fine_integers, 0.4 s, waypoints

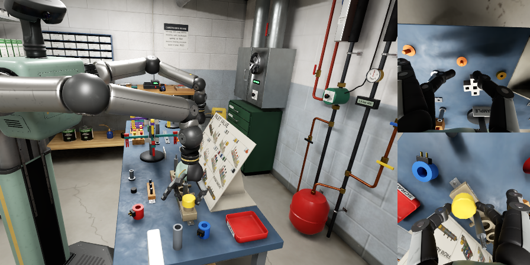R 640 -91 74, 1 0 -100, -99 13 -1, 43, tips 0 -31 145, 23 85 142, 0 30 147, -23 86 142. L 572 513 76, -1 -1 -100, 37 -93 0, 33, tips 0 27 145, 23 -100 131, 0 -24 146, -23 -100 131. Base. Camera 758 -742 564, -13 93 -35, 99 16 5
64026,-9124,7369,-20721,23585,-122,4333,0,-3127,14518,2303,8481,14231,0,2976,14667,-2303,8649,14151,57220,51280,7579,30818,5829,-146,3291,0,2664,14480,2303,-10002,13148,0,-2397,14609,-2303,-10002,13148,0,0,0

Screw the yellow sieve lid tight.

64027,-9147,7390,-25155,18814,-110,4706,0,-3400,14521,2303,8581,14172,0,3267,14671,-2303,8759,14119,57206,51291,7573,30818,5830,-148,3331,0,2743,14474,2303,-10343,12830,0,-2434,14618,-2303,-10344,12830,-1,4,-2
